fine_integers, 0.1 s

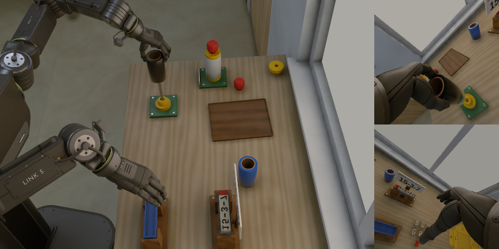R 557 -114 375, 0 0 -100, 100 0 0, 81, tips 13 -10 103, 18 89 104, 3 90 105, -11 90 102, -24 88 86. L 423 431 246, -1 1 -100, -98 -21 1, 51, tips 13 -6 105, 20 -70 105, 6 -69 105, -9 -36 47, -18 -35 43. Base. Camera 827 -567 1239, -19 59 -78, 97 22 -7
55674,-11436,37486,-22218,-22210,45,8060,1253,-1036,10329,1775,8900,10427,331,8963,10528,-1055,8991,10218,-2366,8784,8576,42309,43101,24565,-24391,19779,234,5083,1334,-589,10465,1995,-6962,10507,564,-6902,10471,-864,-3564,4690,-1838,-3541,4265,0,0,0

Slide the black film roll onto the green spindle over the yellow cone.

55646,-11440,37500,-22213,-22205,65,8060,1252,-1034,10329,1776,8898,10428,330,8961,10528,-1056,8989,10218,-2367,8783,8577,42249,43106,19991,-24386,19775,246,3614,1470,-2878,10168,1888,-5818,10367,548,-5765,10215,-874,-3584,4665,-1788,-3466,4338,9,17,1
